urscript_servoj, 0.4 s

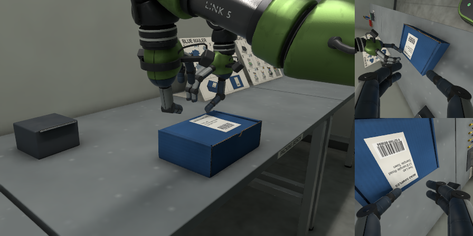R joints -22 19 79 -5 -101 -69, 548 37 121, -1 56 -83, 0 83 56, 50, tips 0 -34 146, 12 33 146, -12 33 147. L joints 16 -15 126 10 -107 -68, 418 196 190, 43 -63 -65, -36 53 -76, 50, tips 0 34 146, 12 -33 147, -12 -33 147. Torso joints 692. Base. Camera -53 531 317, 78 -54 -30, -57 -82 1
servoj([-0.3859, 0.3390, 1.3815, -0.0921, -1.7613, -1.2074]) # right
rq_move(154) # right
set_thumb([0.000, -0.034, 0.146]) # right
set_index([0.012, 0.033, 0.146]) # right
set_middle([-0.012, 0.033, 0.147]) # right
servoj([0.2800, -0.2552, 2.1923, 0.1673, -1.8736, -1.1942]) # left
rq_move(153) # left
set_thumb([0.000, 0.034, 0.146]) # left
set_index([0.012, -0.033, 0.147]) # left
set_middle([-0.012, -0.033, 0.147]) # left
set_torso([0.692])
set_base([0.000, 0.000, 0.0000])

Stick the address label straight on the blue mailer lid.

servoj([-0.3948, 0.3474, 1.3133, -0.0930, -1.7003, -1.1894]) # right
rq_move(153) # right
set_thumb([0.000, -0.035, 0.146]) # right
servoj([0.2813, -0.2522, 2.1882, 0.1686, -1.8740, -1.1954]) # left
rq_move(154) # left
set_thumb([0.000, 0.035, 0.146]) # left
set_base([0.000, 0.000, 0.0002])
